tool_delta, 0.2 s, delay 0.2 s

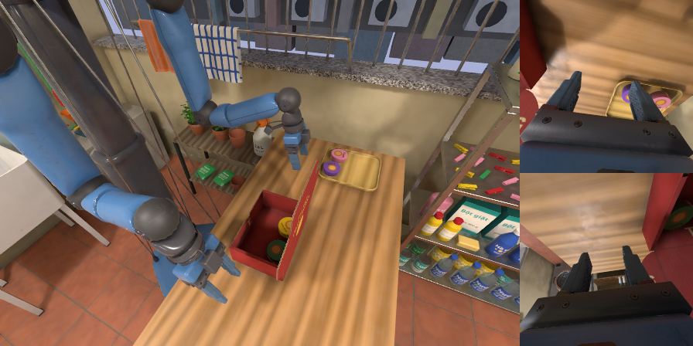R -98 539 189, 45 87 -21, 42 0 91, 50. L 118 562 620, 22 97 -11, 42 1 91, 76. Base. Camera 1574, -3 71 70, 100 5 0

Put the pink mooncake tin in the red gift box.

R500500500500500500500 L475600509499502499507 B500500500
